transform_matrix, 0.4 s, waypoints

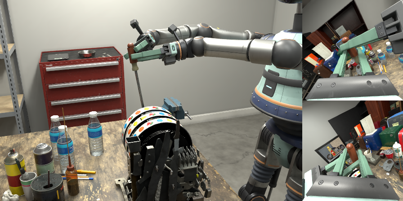R 724 45 1327, 53 84 -4, 68 -46 -57, 33. L 717 48 1308, 99 -8 -11, -12 -88 -46, 32. Camera 941 1044 1540, -25 -90 -35, -96 28 -2
right matrix: 0.504 0.679 0.534 0.724 -0.280 -0.456 0.845 0.045 0.817 -0.575 -0.039 1.327; gripper: 0.033
left matrix: 0.061 -0.122 0.991 0.717 -0.472 -0.878 -0.079 0.048 0.879 -0.463 -0.111 1.308; gripper: 0.032

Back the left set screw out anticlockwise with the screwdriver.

right matrix: 0.550 0.718 0.427 0.720 -0.242 -0.352 0.904 0.048 0.800 -0.600 -0.020 1.321; gripper: 0.000
left matrix: 0.120 -0.007 0.993 0.718 -0.495 -0.867 0.054 0.051 0.860 -0.498 -0.108 1.305; gripper: 0.000
